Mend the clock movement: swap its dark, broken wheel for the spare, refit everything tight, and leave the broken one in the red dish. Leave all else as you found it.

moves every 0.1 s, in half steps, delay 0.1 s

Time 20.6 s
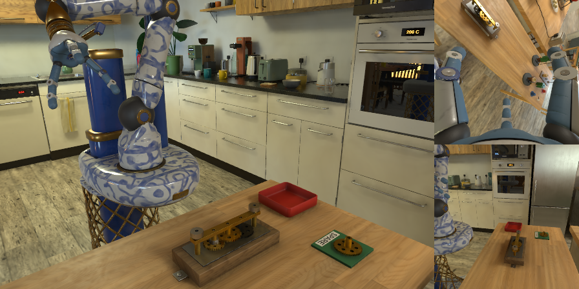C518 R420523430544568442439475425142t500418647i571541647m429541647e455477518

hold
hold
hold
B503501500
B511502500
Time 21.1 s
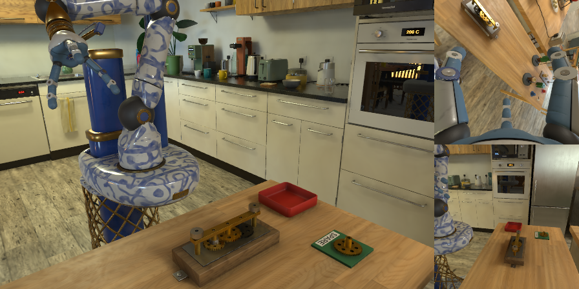C518 R420524430544568442439475425142t500418647i571541647m429541647e456477518

B521504500
B528505500
B526505500
B517504500
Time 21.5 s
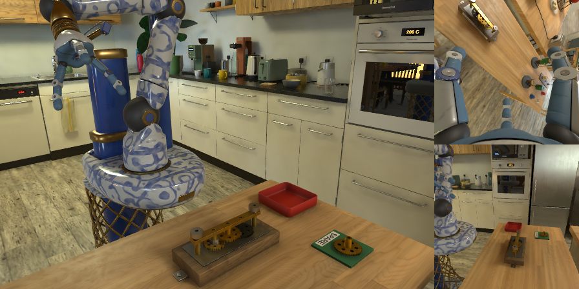C518 R427524425544568442439475425142t500418647i571541647m429541647e462477513

hold
R498498503
hold
hold
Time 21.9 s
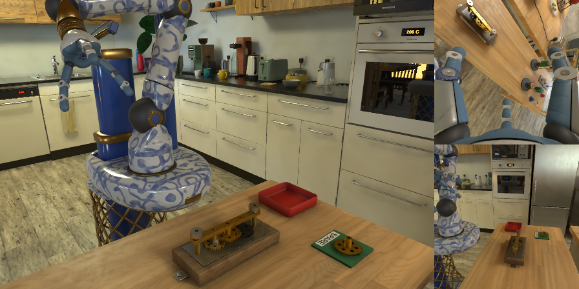C518 R430523422544568442439475425142t500418647i571541647m429541647e465477510

hold
hold
R507508493501500498500t500502500i499499500m501499500
R516518484503502495500t500507500i494497500m506497500
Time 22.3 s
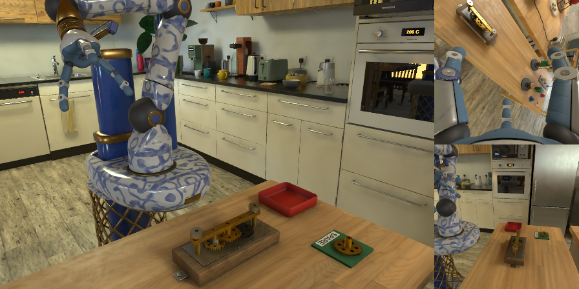C518 R430524422544568442439475425142t500418647i571541647m429541647e465477510

R529532469506502492500t500512500i490494500m510494500
R540544455507502486500t500511500i490495500m510495500
R549554446512500479500t500509500i491495500m509495500
R553562444514500473500t500506500i491495500m509495500
